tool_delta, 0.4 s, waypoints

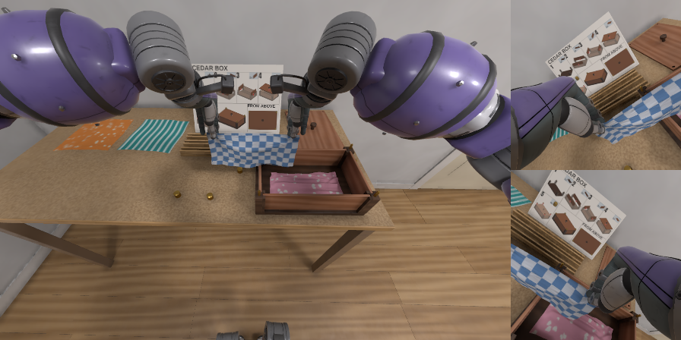R 96 266 367, 0 100 0, -1 0 100, 0, tips 14 39 123, 21 44 124, 8 47 125, -13 47 122. L -109 265 365, 0 100 0, 1 0 -100, 0, tips 15 -39 126, 21 -50 125, 8 -48 126, -13 -47 122. Base. Head 0 49. Camera 523, 0 75 66, 100 0 0

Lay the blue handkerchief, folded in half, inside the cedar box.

R501500500500500500500t504527488i497485492m498491495r500501500 L499500500t504464482i498518491m497510494r500500500 B499448501 E501500
